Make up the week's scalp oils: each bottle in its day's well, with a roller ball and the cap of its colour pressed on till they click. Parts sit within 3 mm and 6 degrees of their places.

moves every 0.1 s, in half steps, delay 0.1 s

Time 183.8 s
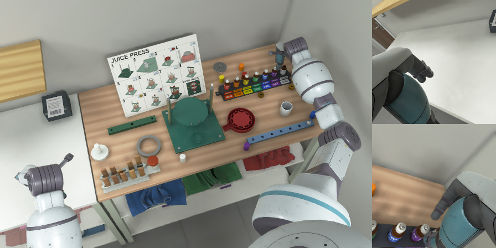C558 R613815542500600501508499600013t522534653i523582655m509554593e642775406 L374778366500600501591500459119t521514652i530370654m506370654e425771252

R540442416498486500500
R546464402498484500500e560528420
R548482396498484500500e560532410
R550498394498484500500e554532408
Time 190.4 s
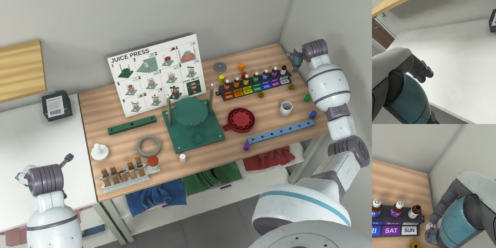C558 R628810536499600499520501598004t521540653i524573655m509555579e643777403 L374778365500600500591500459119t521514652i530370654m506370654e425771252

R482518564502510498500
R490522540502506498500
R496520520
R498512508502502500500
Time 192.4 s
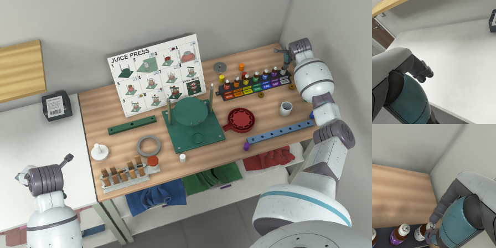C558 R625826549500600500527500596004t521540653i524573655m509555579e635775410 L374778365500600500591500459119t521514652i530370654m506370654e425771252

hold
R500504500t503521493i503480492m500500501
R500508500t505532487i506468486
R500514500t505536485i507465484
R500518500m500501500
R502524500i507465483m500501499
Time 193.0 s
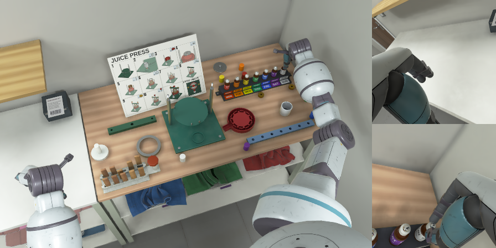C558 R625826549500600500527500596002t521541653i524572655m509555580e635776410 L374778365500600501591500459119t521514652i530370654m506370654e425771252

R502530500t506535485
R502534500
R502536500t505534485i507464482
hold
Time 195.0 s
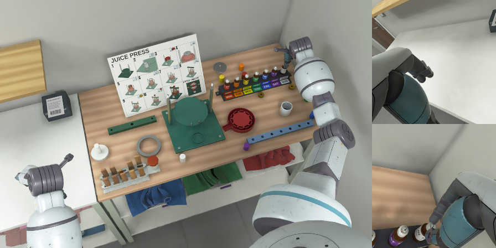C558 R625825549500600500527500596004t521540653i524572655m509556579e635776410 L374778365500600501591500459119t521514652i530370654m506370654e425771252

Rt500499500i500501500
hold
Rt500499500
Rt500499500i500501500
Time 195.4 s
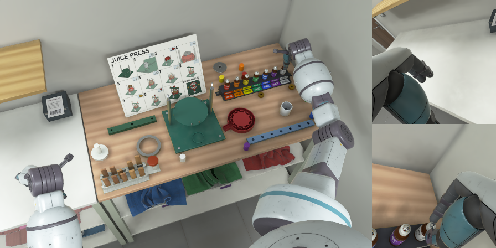C558 R625826549500600500527500596006t521539653i524574655m509556579e635776410 L374778365500600501591500459119t521514652i530370654m506370654e425771252

Rt500497500i499503500
Rt501493500i499508499m500498503
Rt501494500m500499504
Rt501498500i500504500m500499509
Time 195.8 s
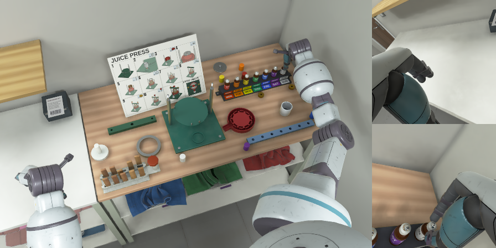C558 R625827549500600500527500596011t521536653i523577655m509556579e635776410 L374778365500600500591500459119t521514652i530370654m506370654e425771252

R500498500i500502500m500501506
R500492500t500497500i499504500m500500504
R500484500t500493500i499507500m500500503
R500482500t500490500i499510500m500500503
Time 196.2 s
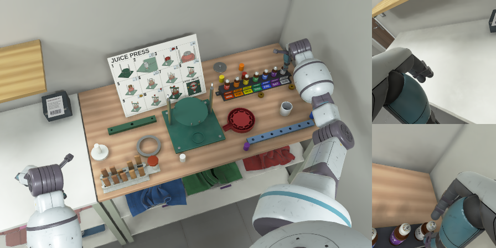C558 R625826549500600500527500596017t521532653i523584655m509555587e635776410 L374778365500600501591500459119t521514652i530370654m506370654e425771252

R500486500t500489500i499511500
Rt500491500i499510500m500500503
Rt500494500i499506500m500499503
hold
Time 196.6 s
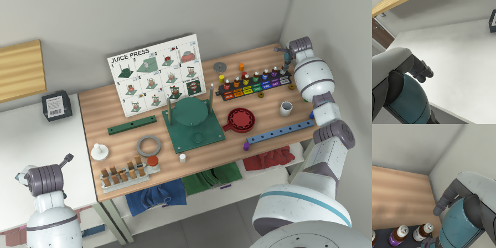C558 R625823549500600500527500596034t521521653i522596655m509555590e635775410 L374778365500600501591500459119t521514652i530370654m506370654e425771252

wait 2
Rt500498500i501502500m499500501
Rt500492501i503510501m499502514
Rt500481501i505521501m498517540
Rt500474499i507526499m499553556
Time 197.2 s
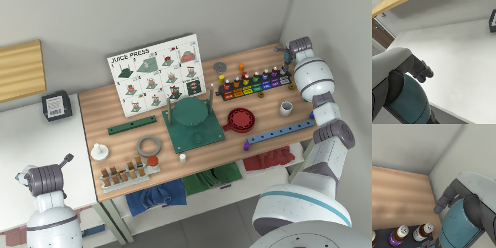C558 R625823549500600500527500596045t521514654i523604656m508554601e635775410 L374778365500600501591500459119t521514652i530370654m506370654e425771252

Rt501476498i509517499m501569545
Ri508511498m502556521
Rm502530503
Rm501512500
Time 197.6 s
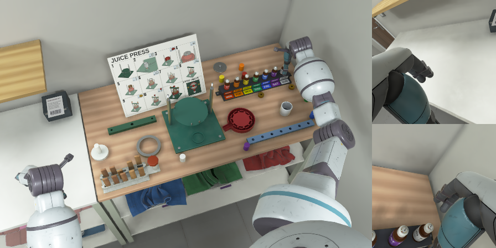C558 R625823549500600500527500596115t522488652i532627655m508619655e635775410 L374778365500600500591500459119t521514652i530370654m506370654e425771252

hold
Ri500501500m500502500
hold
hold
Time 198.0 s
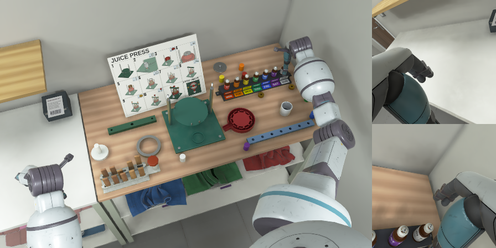C558 R625823549500600500527500596119t522486652i534630654m509630655e635775410 L374778365500600500591500459119t521514652i530370654m506370654e425771252

hold
R498484500500504500500t499508502i500497501m500497500
R496468500500508500500t499512502i500493501m500493500
R486444500502514500500t500514501i500491500m500490500
R472436498500520500500t500512500i500491499m500489500e498478514
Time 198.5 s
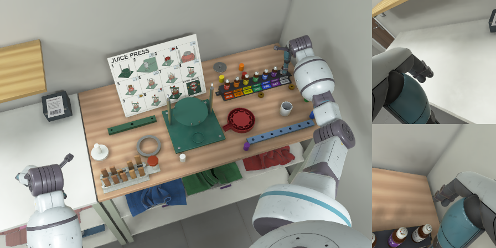C558 R624819549500600500530500595109t521495654i534622656m509625655e635774411 L374778366500600500591500459119t521514652i530370654m506370654e425771252

R444448500500524500500t500509499m500489500e488478520
R418474500500526498500t500509500i500495499m500489500
R398496498498532498500t500510500i500493500m500489500
R386498500498536500500t500511500i500490500m500489500
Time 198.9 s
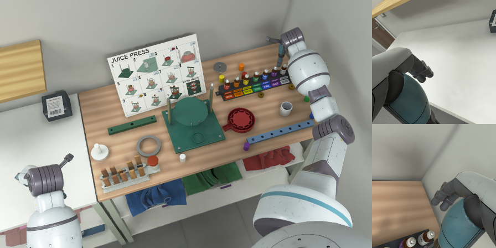C558 R612811548500600501546499589085t521508653i534614654m509611655e631771415 L374779365500600500591500459119t521514652i530370654m506370654e425771252

R384500500500538500500t500511500i500490500m500489500
R388502498500538500500t500510500i500489500m500489500
R398500498500534500500t500509500i500489500m500489500
R410502500500530500500i500489500m500495500e430480540
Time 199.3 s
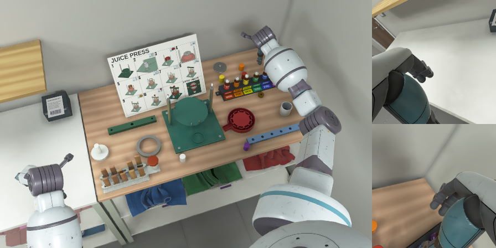C558 R592811548500600501565499576062t521519653i533603655m509599655e621769422 L374779366500600500591500459119t521514652i530370654m506370654e425771252

R430526500498528500500t500501500i500495500m500495500
R450556500498528500500t500501500i500495500
R468582500500528502500i500499500
R482592502500526500500t500499500
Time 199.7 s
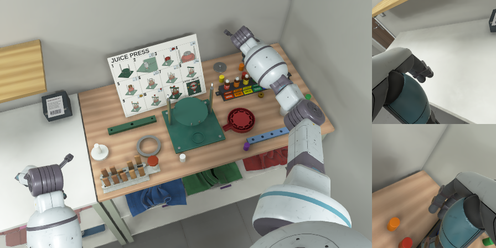C558 R577816548501600500580499560048t522524653i533593655m509592655e607768428 L374778365500600500591500459119t521514652i530370654m506370654e425771252

R492580500500520500500t500501500i500499500m500499500
R496560500500514500500t500506499i500496500m500497499
R500538500502508500500t500502500i500499500m500499500
R500522500502504500500m500501500
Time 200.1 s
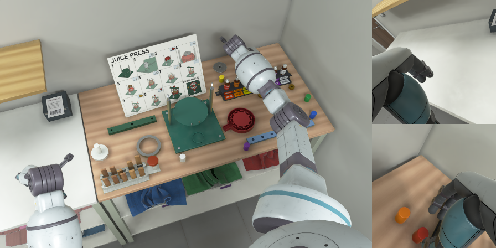C558 R574833548500600500588500547042t522527653i533590655m509589654e594774428 L374778366500600500591500459119t521514652i530370654m506370654e425771252

R500508500t500498500
R500502500500502500500
Rt500499500
R500500500
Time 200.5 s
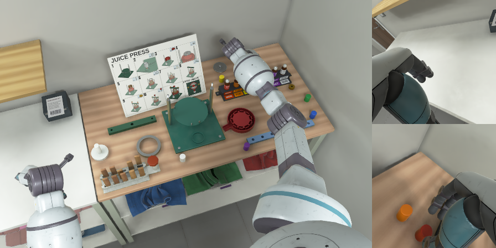C558 R574835548500600501589500546045t521526653i534591655m509591654e594774428 L374778365500600501591500459119t521514652i530370654m506370654e425771252

hold
hold
R498520500
R496538500
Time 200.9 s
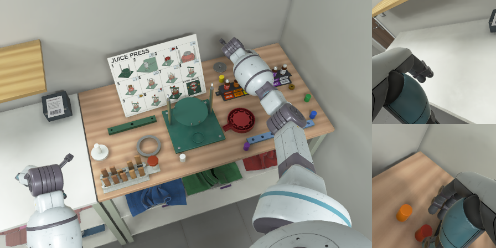C558 R574835548500600501589500545046t521525653i534591655m509591654e593774428 L374778365500600501591500459119t521514652i530370654m506370654e425771252

R496548498
R496540500
R500524500
hold
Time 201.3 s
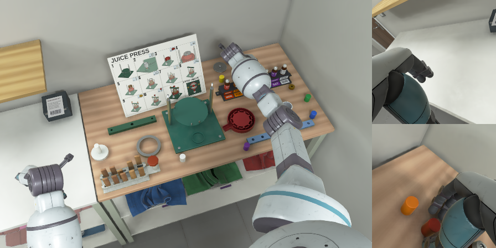C558 R573843548500600500589500545046t521525653i534591655m509591654e590776427 L374778366500600500591500459119t521514652i530370654m506370654e425771252

hold
Rt500502500i500498500m500498500
Rt500505500i500495500m500495500
Rt500508500i500492500m500492500
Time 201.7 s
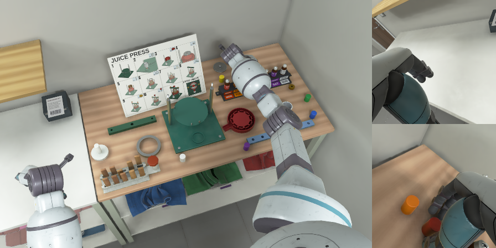C558 R574843548500600501589500545044t521526653i534590655m509590654e590777427 L374778365500600501591500459119t521514652i530370654m506370654e425771252

Rt500510500i500490500m500490500
Rt500511500i500489500m500489500
Rt500501500i500499500m500499500
Rt501508498i499495499m500496498
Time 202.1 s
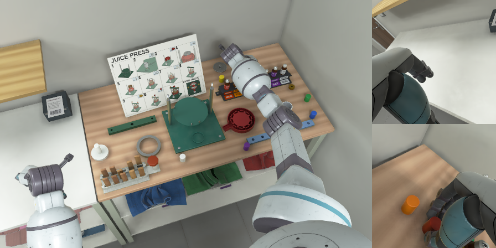C558 R574844548500600501589500545022t521537653i534578655m509579655e590777427 L374778365500600500591500459119t521514652i530370654m506370654e425771252

Rt501516495i499492497m500493496
Rt502523493i499488497m500488496
Rt502520494i499489497
hold
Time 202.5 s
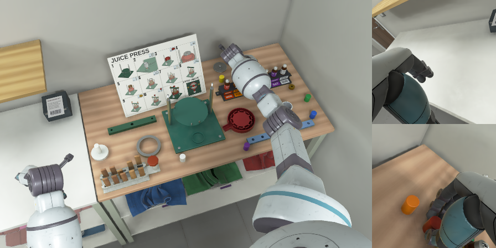C558 R574844548500600501589500545017t522540652i534577654m509577654e590777427 L374778365500600500591500459119t521514652i530370654m506370654e425771252

hold
hold
R498484500500498500500
R498464500500494500500
R496432498500482500500
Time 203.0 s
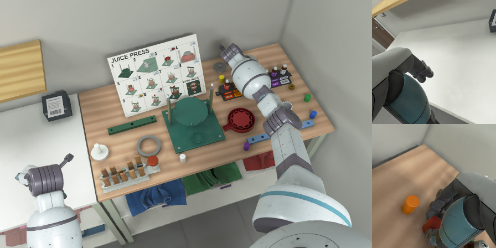C558 R573843548500600500589500546017t522539653i534577654m509577654e591777427 L374778365500600500591500459119t521514652i530370654m506370654e425771252

R494408492500472500500e572476500
R484392484500464500500e584468496
R476392476498460500500
R464402466498458500500
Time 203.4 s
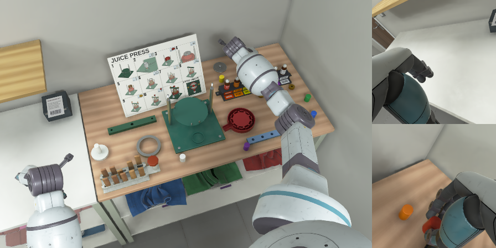C558 R572827546501600501580499560017t522539653i534577654m509577654e603773426 L374778366500600500591500459119t521514652i530370654m506370654e425771252

R454414460498458500500
R444430450498458500500
R436444442498458502500
R430470436498460502500
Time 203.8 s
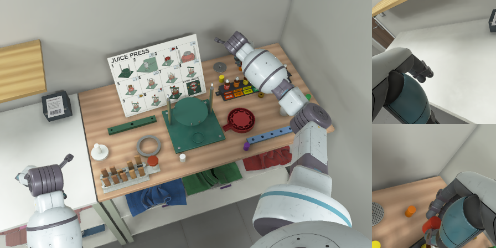C558 R562807537501600501557498582017t522539653i534577654m509577654e617769423 L374778365500600501591500459119t521514652i530370654m506370654e425771252

R430494436498464502500e522518482
R444518450498474500500e516516484
R464532468498482500500
R480530486498488502500
